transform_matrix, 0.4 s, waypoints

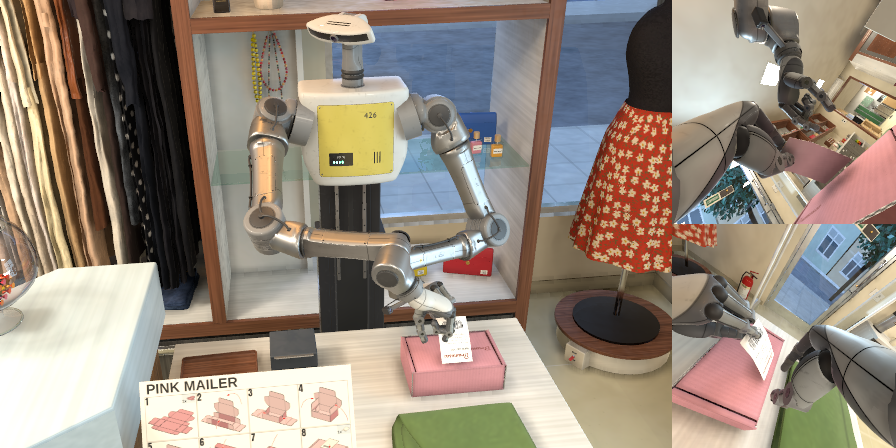R 641 125 166, 0 1 -100, 7 100 1, 18, tips 15 26 135, 16 75 136, 7 47 80, -11 44 71. L 565 182 153, 79 50 -36, -43 3 -90, 0, tips 17 -44 133, 18 -55 135, 7 -48 68, -11 -46 60. Base. Camera 1902 -201 1118, -89 7 -45, 9 100 -3
right matrix: -0.997 0.074 -0.001 0.641 0.074 0.997 0.005 0.125 0.001 0.005 -1.000 0.166; gripper: 0.018; thumb: 0.015 0.026 0.135; index: 0.016 0.075 0.136; middle: 0.007 0.047 0.080; ring: -0.011 0.044 0.071
left matrix: 0.439 -0.427 0.791 0.565 -0.868 0.028 0.496 0.182 -0.234 -0.904 -0.358 0.153; gripper: 0.000; thumb: 0.017 -0.044 0.133; index: 0.018 -0.055 0.135; middle: 0.007 -0.048 0.068; ring: -0.011 -0.046 0.060
base: 0.000 0.000 0.000

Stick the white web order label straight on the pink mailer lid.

right gripper: 0.019; thumb: 0.015 0.026 0.134; index: 0.016 0.075 0.135; middle: 0.007 0.047 0.081; ring: -0.011 0.044 0.072
left matrix: 0.438 -0.428 0.790 0.552 -0.868 0.028 0.496 0.182 -0.235 -0.903 -0.359 0.132; thumb: 0.021 -0.058 0.127; index: 0.021 -0.040 0.129; ring: -0.011 -0.045 0.061
